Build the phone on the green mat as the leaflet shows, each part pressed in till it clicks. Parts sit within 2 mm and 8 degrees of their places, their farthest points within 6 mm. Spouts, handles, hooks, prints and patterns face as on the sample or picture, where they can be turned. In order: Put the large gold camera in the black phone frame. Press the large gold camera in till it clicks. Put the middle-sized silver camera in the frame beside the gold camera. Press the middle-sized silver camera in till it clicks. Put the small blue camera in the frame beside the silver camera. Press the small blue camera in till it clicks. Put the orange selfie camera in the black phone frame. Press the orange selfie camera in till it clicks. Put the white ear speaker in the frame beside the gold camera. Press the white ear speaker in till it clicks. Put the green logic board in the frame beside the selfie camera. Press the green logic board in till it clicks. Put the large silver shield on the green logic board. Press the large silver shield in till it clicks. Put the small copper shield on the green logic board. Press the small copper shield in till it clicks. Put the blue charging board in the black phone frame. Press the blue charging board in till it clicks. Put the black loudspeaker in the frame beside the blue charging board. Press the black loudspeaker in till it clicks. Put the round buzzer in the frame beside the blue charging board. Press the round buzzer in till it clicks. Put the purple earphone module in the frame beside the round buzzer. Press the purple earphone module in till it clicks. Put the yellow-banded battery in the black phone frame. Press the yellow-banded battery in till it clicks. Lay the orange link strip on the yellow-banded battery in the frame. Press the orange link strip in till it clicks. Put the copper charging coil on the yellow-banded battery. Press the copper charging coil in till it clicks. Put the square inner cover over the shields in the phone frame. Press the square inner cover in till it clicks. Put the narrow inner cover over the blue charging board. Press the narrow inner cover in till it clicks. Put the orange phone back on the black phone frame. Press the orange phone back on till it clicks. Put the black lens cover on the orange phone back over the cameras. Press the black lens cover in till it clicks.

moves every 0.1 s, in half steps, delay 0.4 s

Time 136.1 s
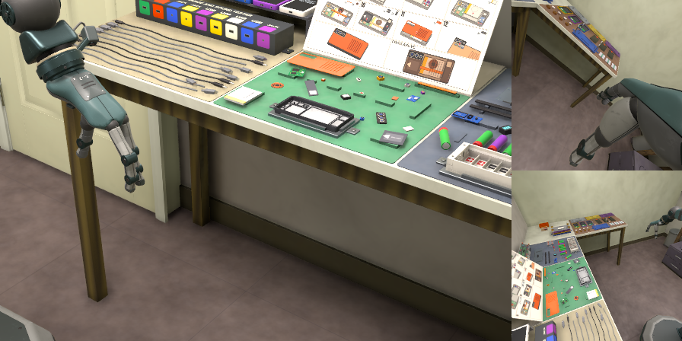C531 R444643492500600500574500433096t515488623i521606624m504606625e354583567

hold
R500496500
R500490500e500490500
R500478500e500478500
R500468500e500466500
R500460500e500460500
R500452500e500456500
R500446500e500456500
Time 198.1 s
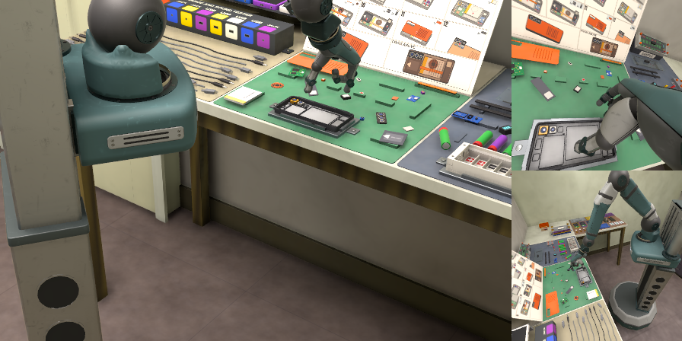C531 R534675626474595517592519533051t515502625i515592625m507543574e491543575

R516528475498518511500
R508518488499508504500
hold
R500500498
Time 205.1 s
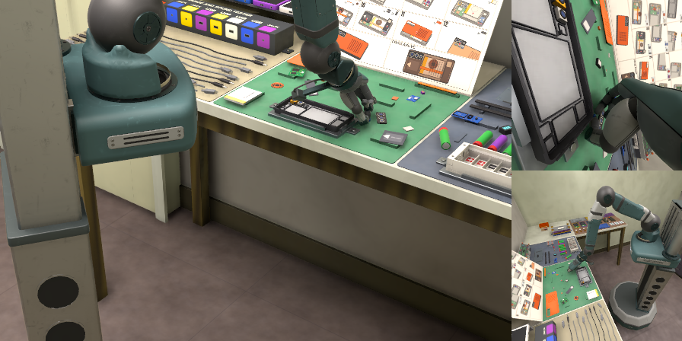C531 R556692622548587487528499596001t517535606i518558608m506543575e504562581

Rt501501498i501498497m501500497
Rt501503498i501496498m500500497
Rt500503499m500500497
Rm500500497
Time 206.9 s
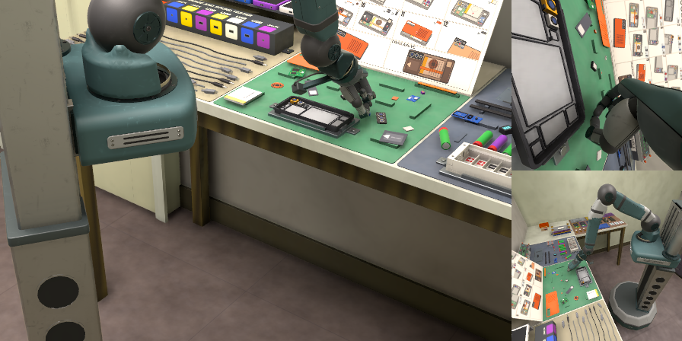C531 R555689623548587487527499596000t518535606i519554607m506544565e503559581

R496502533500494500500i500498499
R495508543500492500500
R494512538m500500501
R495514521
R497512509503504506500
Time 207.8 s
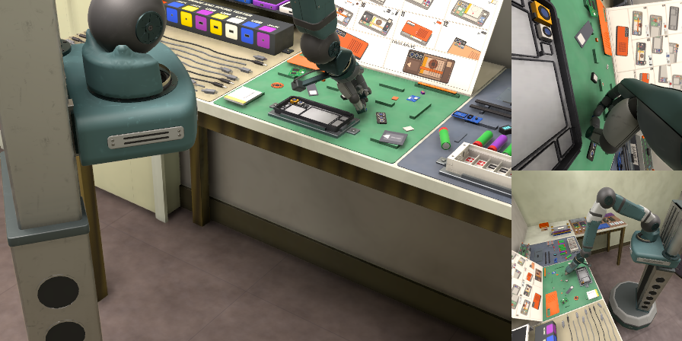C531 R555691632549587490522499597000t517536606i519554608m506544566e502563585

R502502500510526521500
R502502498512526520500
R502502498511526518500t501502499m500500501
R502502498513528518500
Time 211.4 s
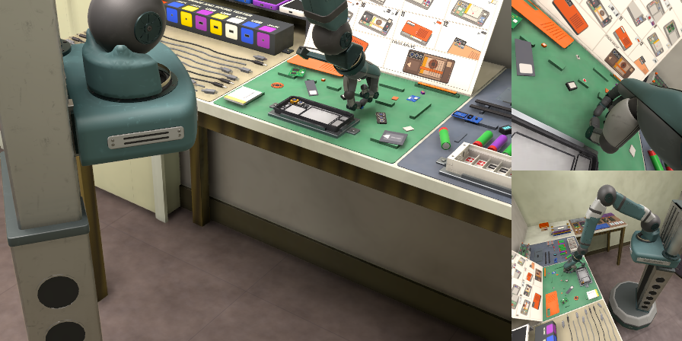C531 R552690632505600501572496569000t518535606i519555608m507544564e502559582

R486494498502498498500
R464486500505494495500
R438482503510492490500
R417488504514488487500
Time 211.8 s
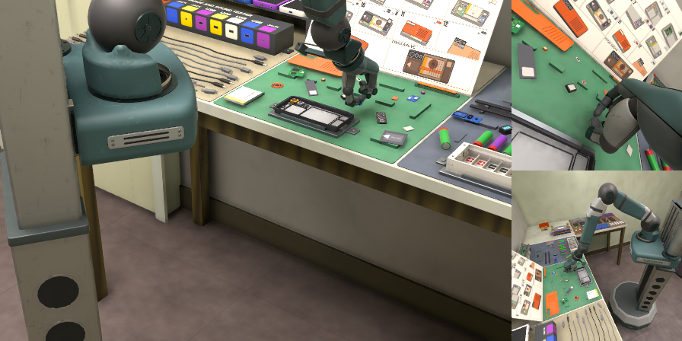C531 R551688632505600501572496570000t518535606i519555608m507544564e501558582

R405498504516486487500
R403502504516484487500
R419508504514486489500
R446516503509490494500
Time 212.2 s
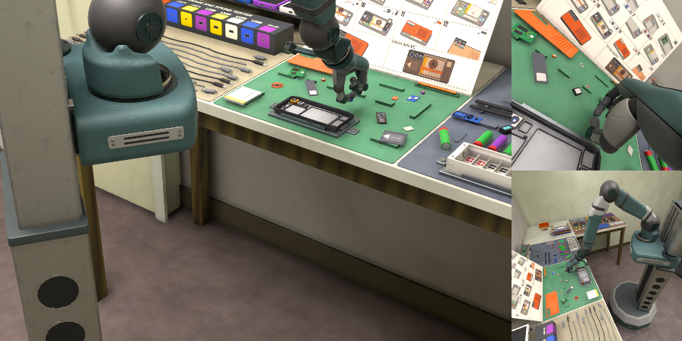C531 R545686632508600505569491572000t518535606i519555608m507544564e498555582

R470518505
R488512502502498500500
hold
hold
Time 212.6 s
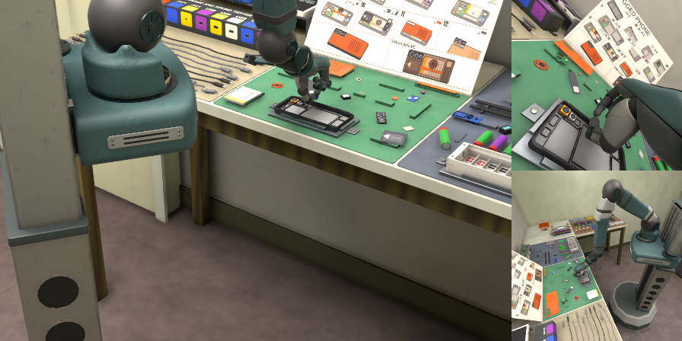C531 R527685633517597517560476576000t518535606i519555608m507544564e492555587

hold
R500502502
R498506502
R498506502
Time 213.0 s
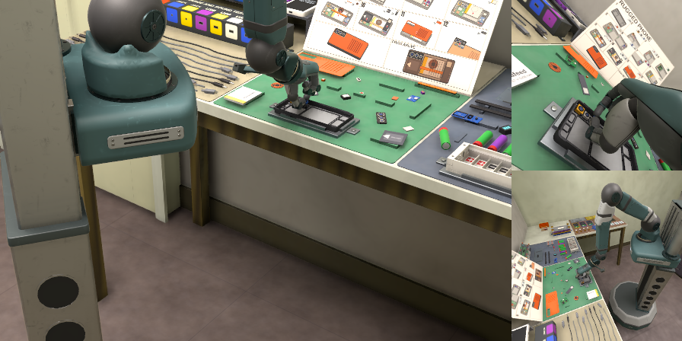C531 R523688634518597519558474577000t518535606i519555608m507544564e492557589

R500504500
R500502500
hold
hold
Rt500502499i500498499
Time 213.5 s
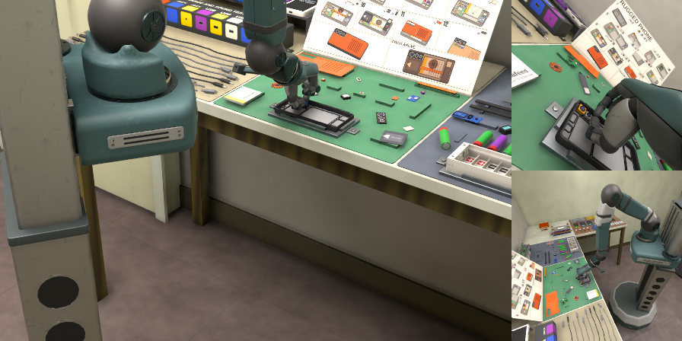C531 R523689634517597519558474577000t518535606i519555608m507544564e492558590

Rt499500500i500499500
Rt500498500i500502500
Rt500495501i499504500
Rt500497500i499506500m500500501
Rt500499500m500500503
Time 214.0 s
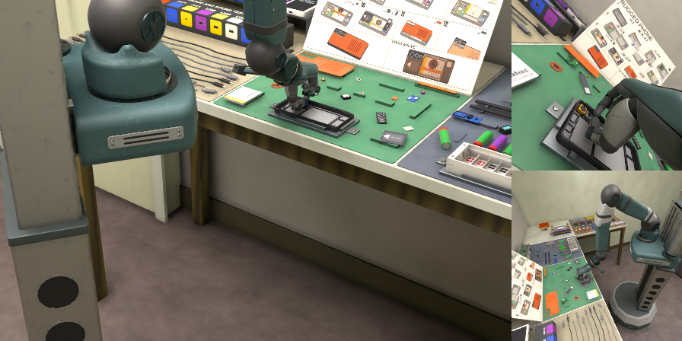C531 R523689634517597519558474577000t518535606i519555608m507544564e492558590

Ri499504500
Ri500502500
R500498500
R500490500
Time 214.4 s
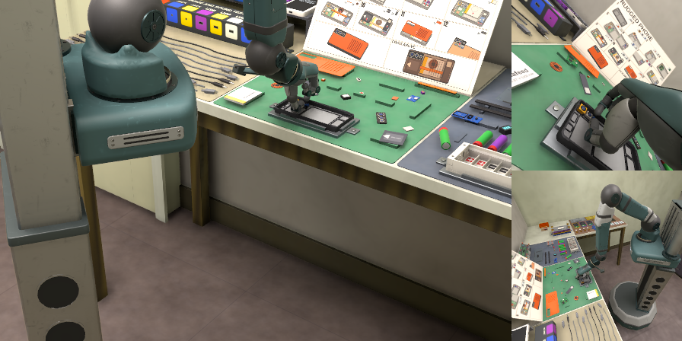C531 R523689634517597519558474577004t517532607i518558608m507544565e492558590

R500482500i500499500m500500502
R502474500m500500504
R502472502t500493501i499506500m500500505
R503472504m500499503
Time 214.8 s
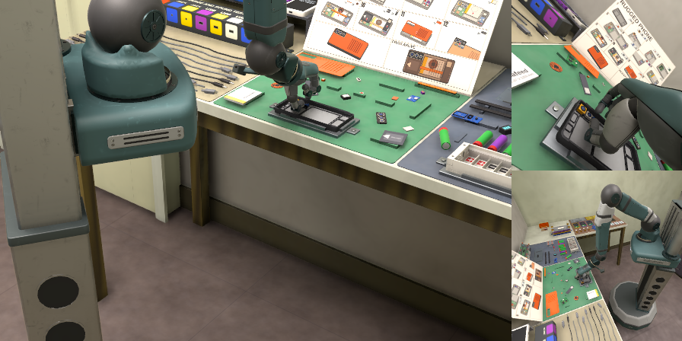C531 R523689634517597519558474577005t517533606i518561608m507544567e492558590

R505472507t499490500i498511500m500500502
R510474510498500502500i499508500m500500502
R515480514498502502500t499492500i499509500
R517488517501502504500t499493501i499507500
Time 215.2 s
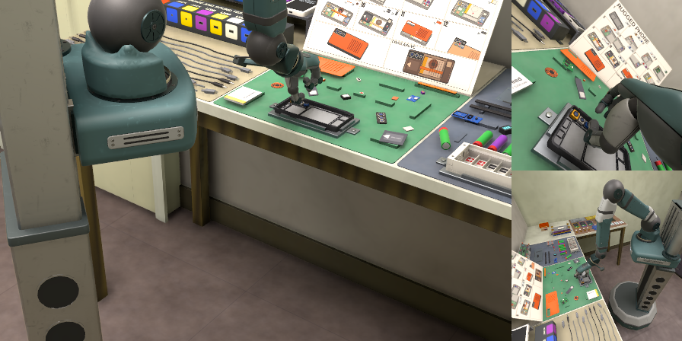C531 R523684635517597519558474577010t517529607i518564608m507544572e491554588

R518496521501504504500t499492504i499509506
R519500519499506508500t499492507i499508508
R521504517499508508500t499494506i499507509
R519508517499506506500t500492511i500509512
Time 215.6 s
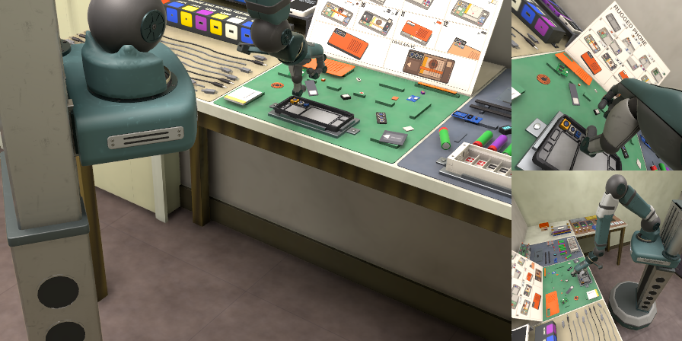C531 R525679637516597519559475577025t516519607i516575608m507543574e489550585

R513510514501504504500t500493511
Rt500494508
R502500500t501497503
hold
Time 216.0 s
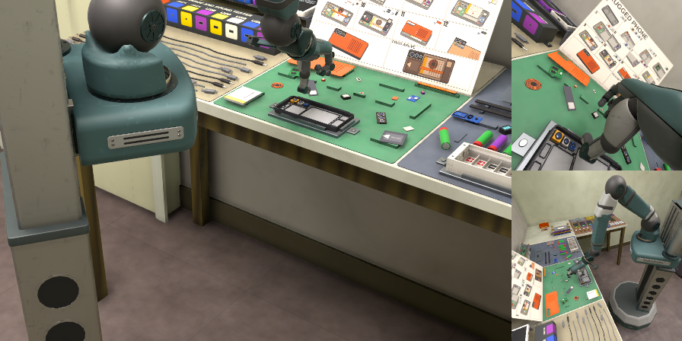C531 R529679641512598518563479574040t515510614i515586618m507543574e489551585

Rt500499500
R500504500
R500512500
R502518500
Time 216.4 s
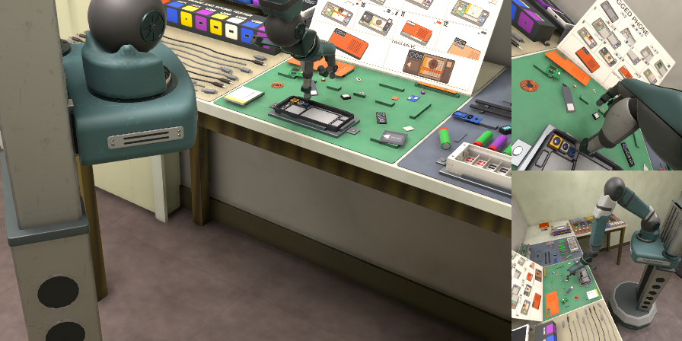C531 R530680642511598518564479574050t516503624i515592625m507543574e490552586

R502520500
R500520500
R500526498
R500526500
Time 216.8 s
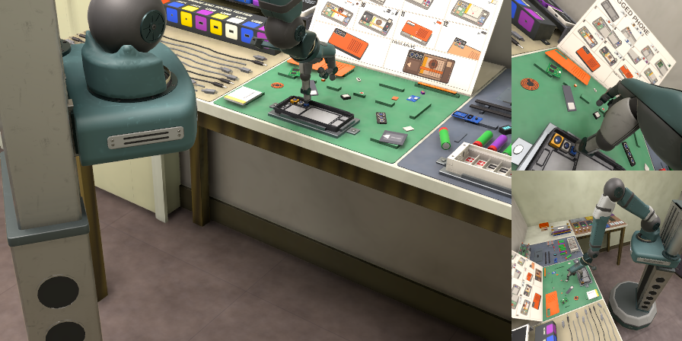C531 R530682642511598518564479574051t515502624i515592625m507543574e491553586

R500526498
hold
hold
R502506500t500499501
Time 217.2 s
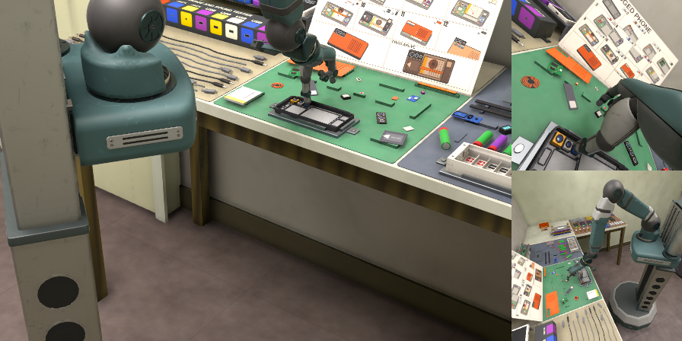C531 R531683642510598517565480574051t515502624i515592625m507543574e492554587

R503488504503498495500
R505480528501492492500
R505480554496486490500
R507490578492480489500
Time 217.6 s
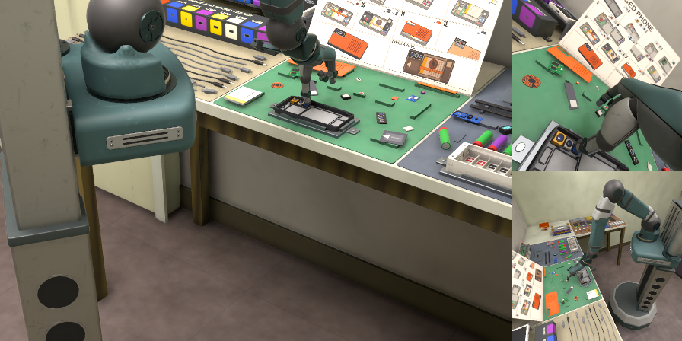C531 R530683642509598516565482574049t515503624i515592625m507543574e491554587

R510500592490476488500
R508502596489474486500
R508500596489474486500
R507500598489474486500
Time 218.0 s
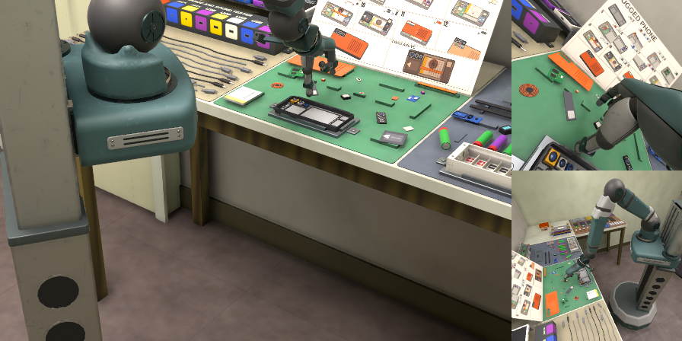C531 R532680649513598515558480579051t515502625i515592625m507543574e490553588

R506502596489476486500
R506508584492478487500
R506512568494482489500
R501508540497490494500
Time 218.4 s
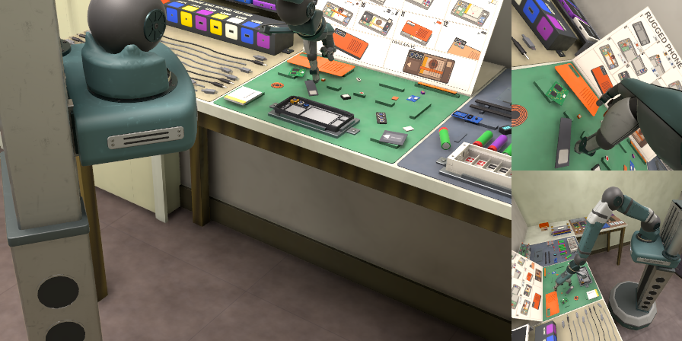C531 R534681669520598509541483590051t515502625i515592625m507543574e488560594

hold
hold
R500500498
R500502500
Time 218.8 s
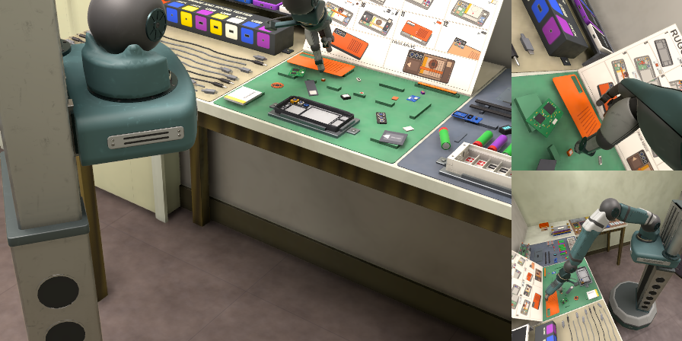C531 R536682685527596507526486596051t515502625i515592625m507543574e488570600

R500514500500498498500
R498524500
R498524500500498498500
R500516500
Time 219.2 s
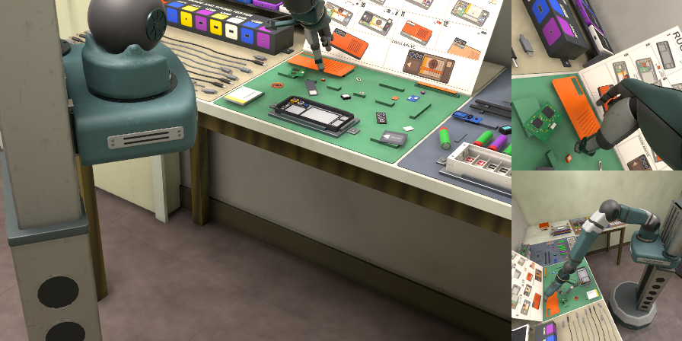C531 R536683686527596507526486596051t515502625i515592625m507543574e487571601

hold
hold
hold
R501500496
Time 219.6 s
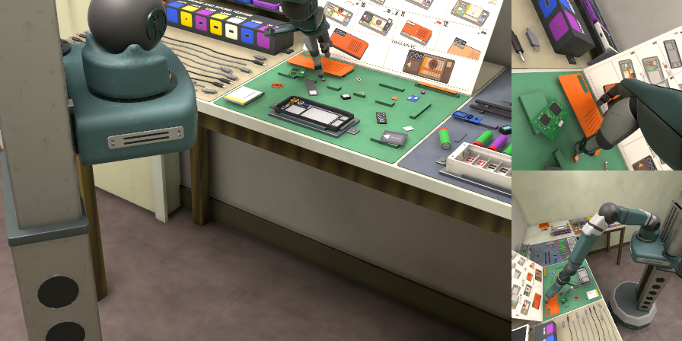C531 R536687686528596507524486596051t515502625i515592625m507543574e488574602

R504500489500502500500
R508498486
R507498485500502500500
R507500485500502500500
R508500486500502500500
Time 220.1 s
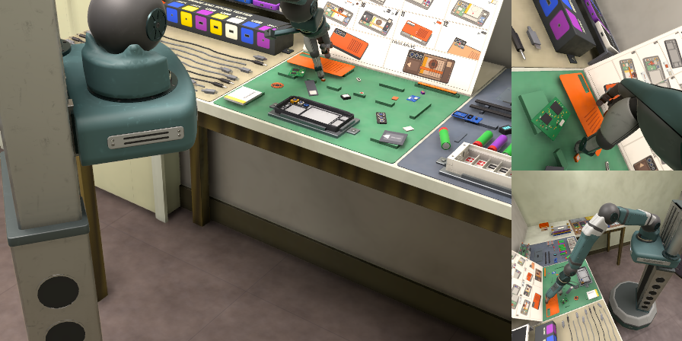C531 R536687686528596507524486596051t515502625i515592625m507543574e488574602

R503496495
R500490502
R497480505
R498474502
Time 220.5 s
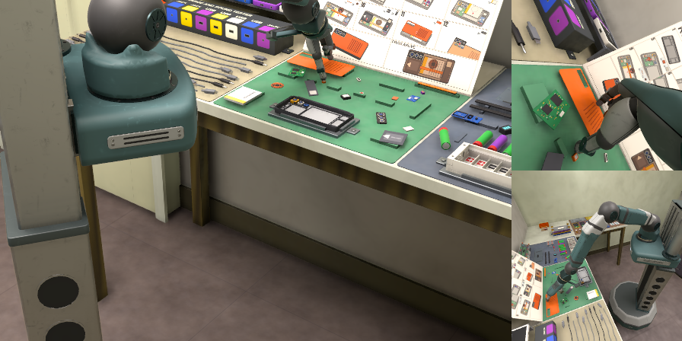C531 R537687683528596506526486596051t515502625i515592625m507543574e489573601

R498480500
hold
hold
hold
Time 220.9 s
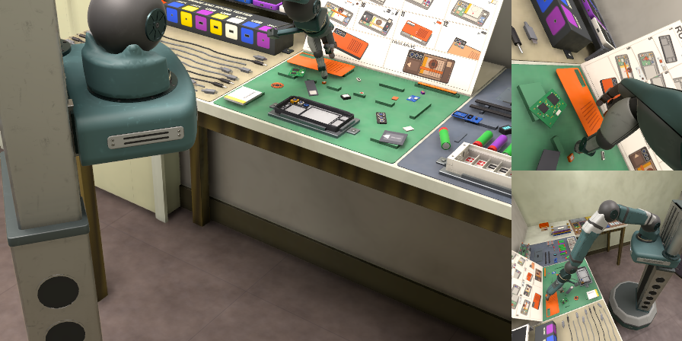C531 R538685683528596506526486596051t515502625i515592625m507543574e489571601

R501500494499504504500t501504498i500492492
R502500489499508508500t500508491i500488484
R502500489498510511500t500511485i501489484
R500500490498510511500t500510484i501491490
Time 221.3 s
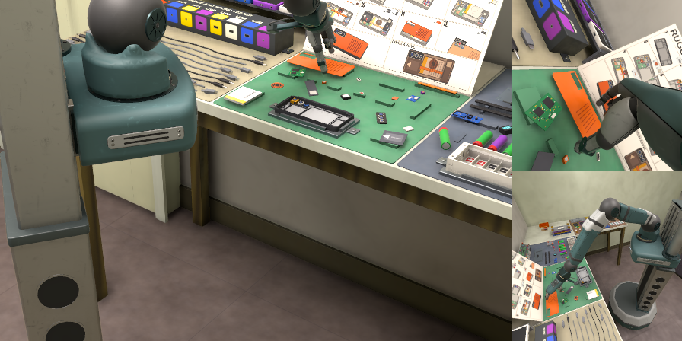C531 R537682683528596506526486596051t515502625i515592625m507543574e488570600

R500498490498510511500t501510490i501490497
R502498487498510511500t501511495i501491499
R502498487498510511500t501509498i501488499
R502500489498510511500t502510499i501495499
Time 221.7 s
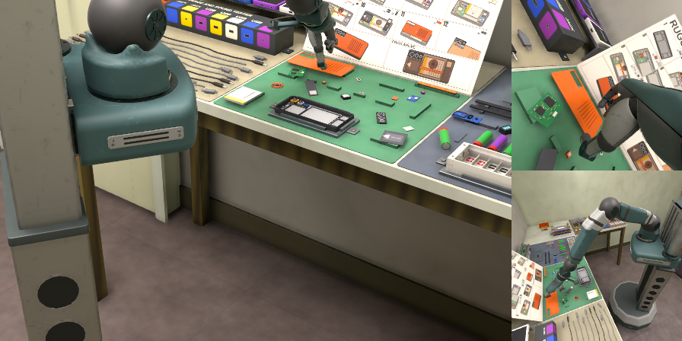C531 R537683681522597504532489594033t515513614i516578610m507543574e489569600

R502500489498510511500t501507500i501495500
R502500489498510511500i500497500
R502500487498510511500t499498500i500498500
R500500488498510511500t500502498i501492497m500500498
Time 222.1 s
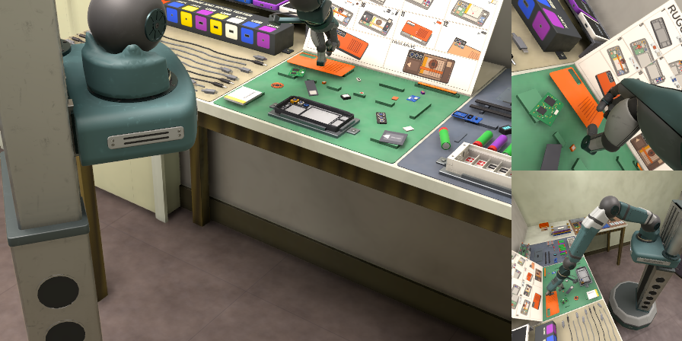C531 R537682678515599501539493592015t517524606i517565608m507543574e489568599

R500500490498512511500t500502500i500499500m499500500
R500500490498512511500t501504500
R502500486499510508500t500503499i500498500
R501502480497510509500t501508496i502492496m500500497
